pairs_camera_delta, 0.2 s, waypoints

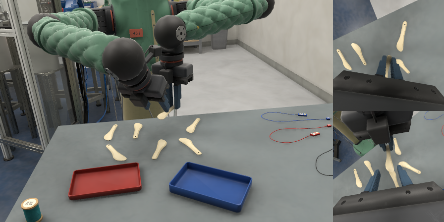R -27 -14 799, 30 45 84, 91 12 -39, 48. L 22 -21 888, 6 91 40, 87 16 -47, 13. Camera 430, -5 -91 -40

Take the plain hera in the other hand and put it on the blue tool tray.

R: position x=+0 y=+2 z=+0 rotation rx=+0.0 ry=-0.2 rz=-0.1 | L: position x=+0 y=+1 z=-1 rotation rx=+0.1 ry=+0.0 rz=+0.0 grip=-13
